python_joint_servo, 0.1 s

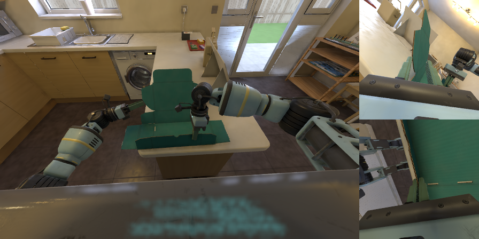R joints 84 27 -85 94 -85 91 -24, 397 -89 56, -30 10 -95, 95 2 -30, 2. L joints 41 30 -27 72 -48 51 -61, 582 171 110, 44 -90 7, -80 -35 49, 34. Torso joints 512. Base. Head -3 49. Camera 97 -4 524, 66 -4 -75, -6 -100 0
right.servo_j([1.462, 0.477, -1.483, 1.638, -1.487, 1.587, -0.423])
right.gripper.move(0.002)
left.servo_j([0.708, 0.524, -0.471, 1.259, -0.838, 0.896, -1.070])
left.gripper.move(0.034)
torso.move(0.512)
base.move(0.000, 0.000, 0.000)
head.move(-0.056, 0.854)

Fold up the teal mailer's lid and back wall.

right.servo_j([1.451, 0.424, -1.478, 1.487, -1.398, 1.653, -0.494])
right.gripper.move(0.000)
left.servo_j([0.771, 0.555, -0.511, 1.176, -0.888, 1.031, -1.161])
left.gripper.move(0.029)
